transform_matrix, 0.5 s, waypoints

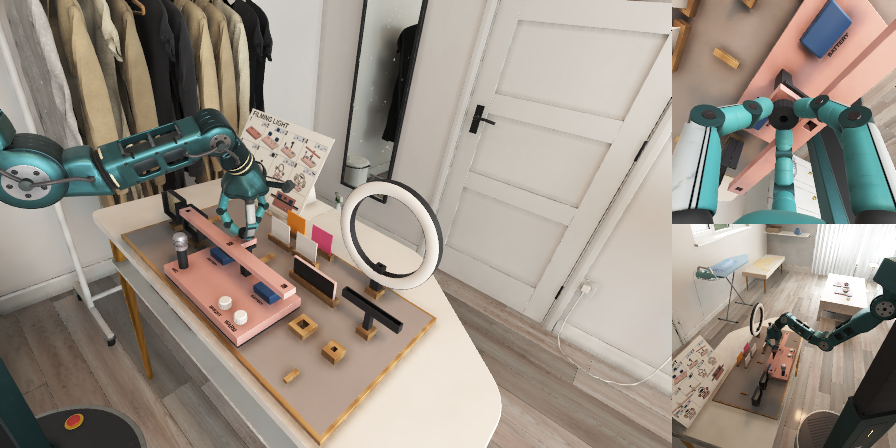R 409 387 167, 0 -1 -100, -33 -94 1, 25, tips 0 -21 151, 17 10 151, -19 11 152. Base. Camera 739 -209 595, -18 84 -51, 96 27 11
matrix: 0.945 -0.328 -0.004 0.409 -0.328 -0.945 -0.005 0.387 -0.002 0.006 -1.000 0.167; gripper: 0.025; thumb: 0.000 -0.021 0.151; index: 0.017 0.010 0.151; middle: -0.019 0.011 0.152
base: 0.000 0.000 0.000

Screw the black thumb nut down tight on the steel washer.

matrix: 0.868 0.496 0.000 0.409 0.496 -0.868 -0.008 0.388 -0.004 0.007 -1.000 0.167; gripper: 0.029; thumb: 0.000 -0.023 0.151; index: 0.019 0.011 0.151; middle: -0.020 0.012 0.152
